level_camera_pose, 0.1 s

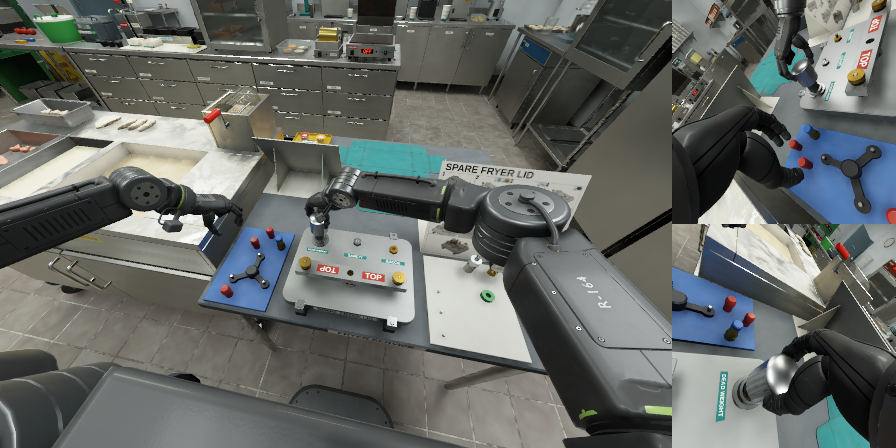R -50 490 437, 0 100 0, -69 0 72, 47, tips 12 10 104, 20 70 105, 5 70 105, -9 36 47, -18 35 42. L -274 438 367, 0 100 0, -71 0 -71, 38, tips 13 -14 104, 20 -64 105, 5 -64 105, -8 -34 56, -18 -33 50. Base. Camera 1440, 0 76 65, 100 0 0
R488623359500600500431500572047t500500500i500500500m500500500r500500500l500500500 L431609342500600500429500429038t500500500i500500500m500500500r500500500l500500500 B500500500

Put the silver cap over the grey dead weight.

R488624359500600501431500572032t501522496i499489499m500488498r500499501 Li500501500l501500499
